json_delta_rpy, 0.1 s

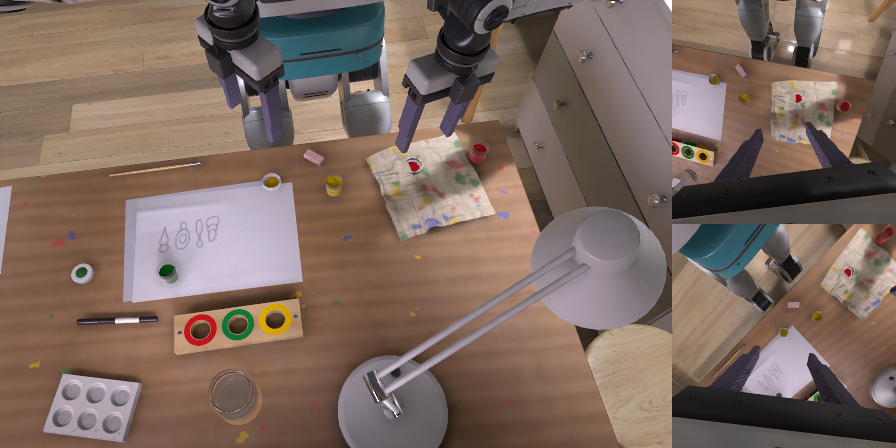R 346 -138 960, 0 0 -100, 82 58 0, 88. L 406 133 923, 0 -13 -99, -30 94 -12, 78. Base. Camera 924 -100 1629, -47 7 -88, 17 98 -1

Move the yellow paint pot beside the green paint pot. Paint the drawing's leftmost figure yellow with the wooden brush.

{"right": {"position": {"x": -0.1, "y": 0.2, "z": -0.3}, "rotation": {"roll": 0.1, "pitch": 0.0, "yaw": -11.9}, "grip": 0.37}, "left": {"position": {"x": -2.2, "y": -8.3, "z": -5.5}, "rotation": {"roll": -1.5, "pitch": 0.6, "yaw": 3.7}, "grip": 0.40}}
